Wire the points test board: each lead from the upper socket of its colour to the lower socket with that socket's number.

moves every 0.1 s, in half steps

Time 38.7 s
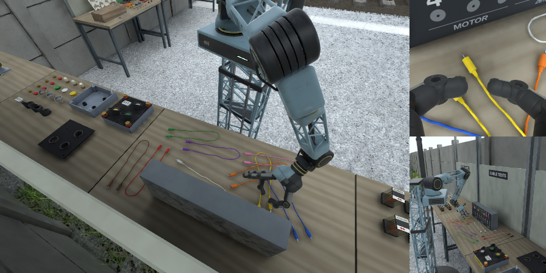C552 R561699322441574466442490581023t500475658i530622659m500522661r470624657e541549349

hold
hold
R490512490505494494500t500499500m500501499
R479524479507488488500
R472532474505486486500m500501500
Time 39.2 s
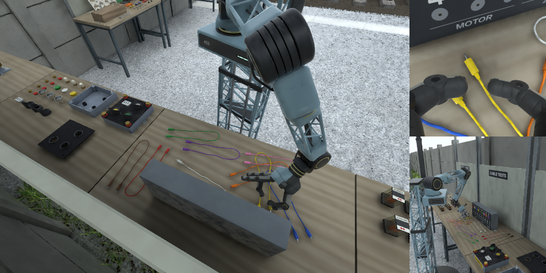C552 R559702320445577466438491578024t500475658i530622659m500523660r470624657e536549348

R475534476506488489500
R483530482503492492500
R489524489
R494518498
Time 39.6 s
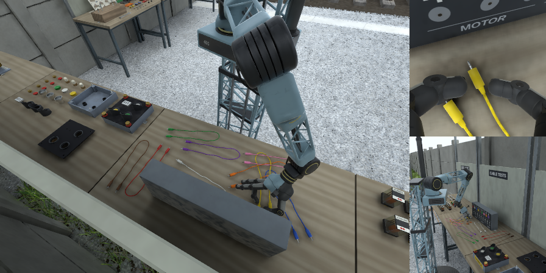C552 R555708315452580465433492574025t500475658i530622659m500523660r470624657e531552348

R499514502t500502500i500502498m500498500
R502510501t500505500m500495500
R500510500m500495500
Rt500504500m500495500
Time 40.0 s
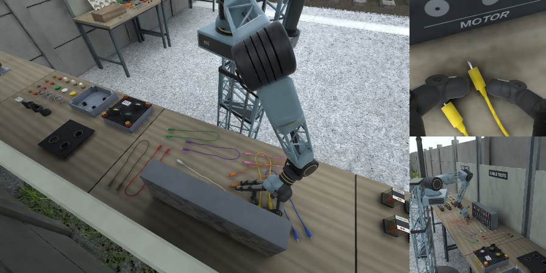C552 R555710315452580466433491574018t500478658i530622660m500520660r470626656e531554348

Rt500503500m500495500
Rt500503500m500501500
Rt500503500m500501500
Rt500501499m500495498r500498502
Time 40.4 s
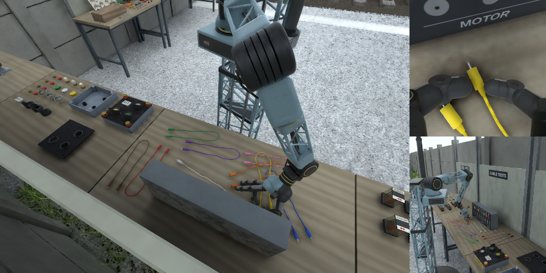C552 R555711315451581466433491574014t500481658i530621660m500518660r470626656e531555348

Ri500501499m500493497r500495504
Rt500500499r500494505
Rt500501499i500499500m500495499r500494506
Rt500502499r500495505
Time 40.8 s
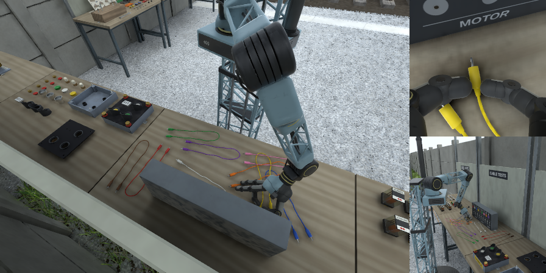C552 R555711316451581466433491574009t500481657i530619662m500513658r470625656e531555348

Rt500503499i500501499m500496499r500494505
R502494501t500504499i500502498m500495498r500494505
R502482501t500505498m500494497
R505472504t500505498i500502498m500493497r500493506
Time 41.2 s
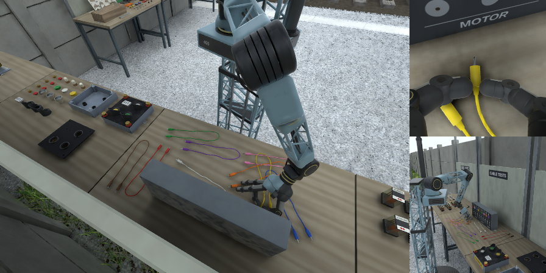C552 R555709316452581466433491574007t500482657i530615665m500512659r470622659e531553348

R507466508t500506498m500492497r500492506
R510460510t500506497i500503498m500491496r500493505
R510456507t500507496i500501499m500490495r500492505
R506470505t500508496i500499500m500489494r500492505
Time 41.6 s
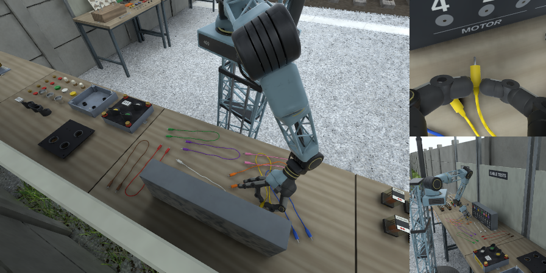C552 R557701317452580465433492574007t500482658i530614666m500512659r470613666e531546349

Ri500497502m500488494r500492505
Ri500498501r500492505
Rr500492505
Ri500501499r500492505
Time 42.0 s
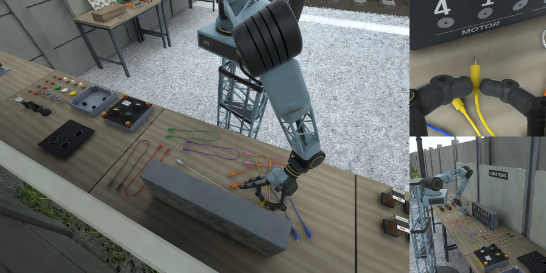C552 R558700317452580465433492574006t500482658i530605672m500512660r470604672e531545349

R499496502r500492504
R496488502499494502500
R493482502497486500500
R495488496496478499500i500505497r500498501
